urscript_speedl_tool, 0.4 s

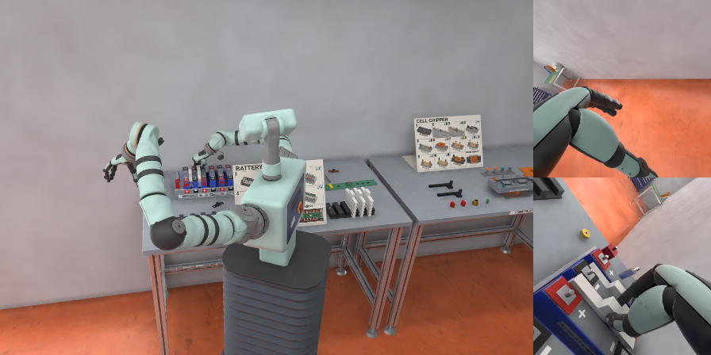R -292 1165 1959, -8 99 15, -98 -5 -18, 3, tips 13 29 104, 13 51 105, 5 38 52. L -409 760 1195, -1 100 0, 95 1 -31, 81, tips 13 10 103, 18 -89 104, 3 -90 105. Base. Camera 1287, 2 52 85, 100 -4 0

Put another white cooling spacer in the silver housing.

speedl(in_tool([0.004, 0.000, 0.027, 0.00, 0.00, 0.00]), a=5) # right
rq_move(255) # right
set_thumb([0.000, 0.000, 0.000]) # right
set_index([0.000, 0.000, 0.000]) # right
set_middle([0.000, 0.000, 0.000]) # right
speedl(in_tool([0.000, 0.000, 0.000, 0.00, 0.00, 0.00]), a=5) # left
rq_move(0) # left
set_thumb([0.000, 0.000, 0.000]) # left
set_index([0.000, 0.000, 0.000]) # left
set_middle([0.000, 0.000, 0.000]) # left
set_base([0.000, 0.000, 0.000])
